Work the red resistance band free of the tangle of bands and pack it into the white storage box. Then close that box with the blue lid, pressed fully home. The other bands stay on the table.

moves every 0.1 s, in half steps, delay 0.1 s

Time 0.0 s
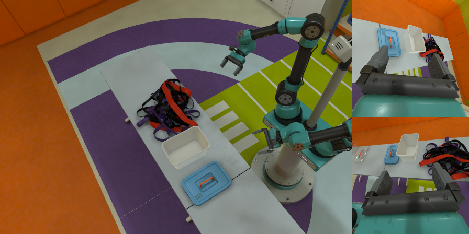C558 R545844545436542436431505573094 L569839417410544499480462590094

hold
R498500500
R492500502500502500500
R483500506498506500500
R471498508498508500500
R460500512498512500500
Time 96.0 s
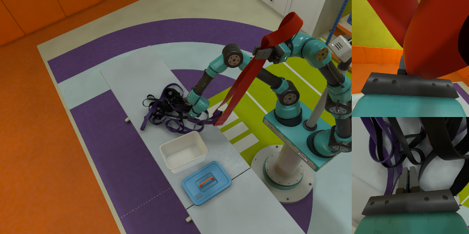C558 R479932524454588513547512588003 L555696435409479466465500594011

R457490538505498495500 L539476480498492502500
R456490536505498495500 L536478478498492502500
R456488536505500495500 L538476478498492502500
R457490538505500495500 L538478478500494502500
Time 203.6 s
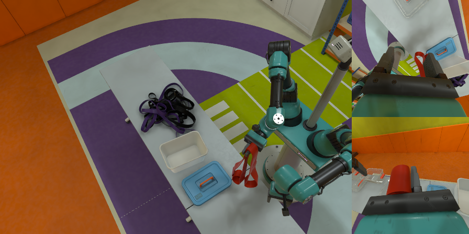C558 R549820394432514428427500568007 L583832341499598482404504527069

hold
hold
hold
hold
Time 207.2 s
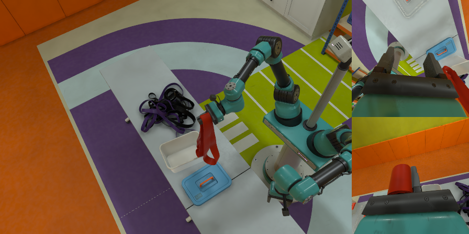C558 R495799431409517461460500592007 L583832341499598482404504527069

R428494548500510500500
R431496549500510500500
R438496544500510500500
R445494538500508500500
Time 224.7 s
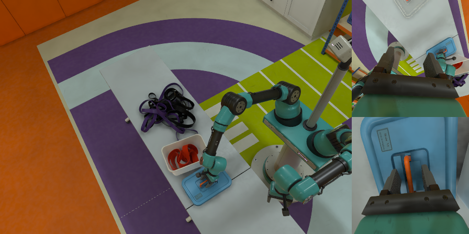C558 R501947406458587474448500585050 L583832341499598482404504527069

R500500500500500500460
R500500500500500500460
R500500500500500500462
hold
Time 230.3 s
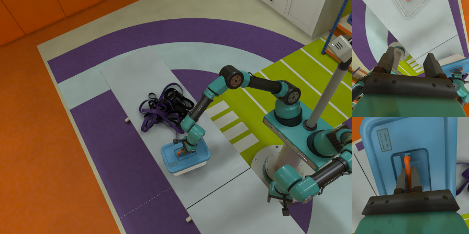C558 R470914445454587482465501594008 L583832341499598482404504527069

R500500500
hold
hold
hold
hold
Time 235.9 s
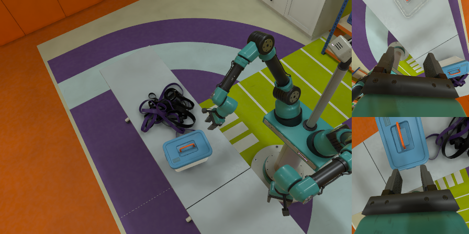C558 R511877470444582486476500597044 L583832341499598482404504527069

hold
hold
hold
hold
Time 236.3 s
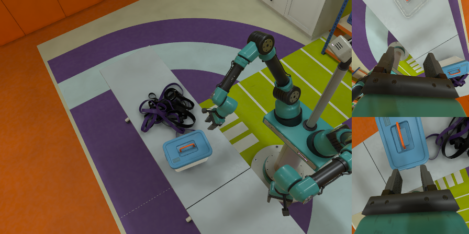C558 R511877470444582486476500597044 L583832341499598482404504527069

hold
hold
hold
hold
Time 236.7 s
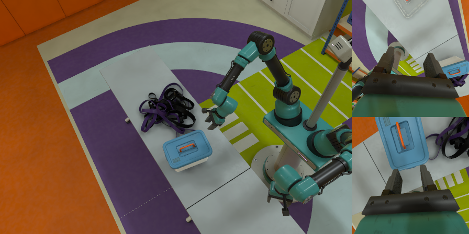C558 R511877470444582486476500597044 L583832341499598482404504527069

done
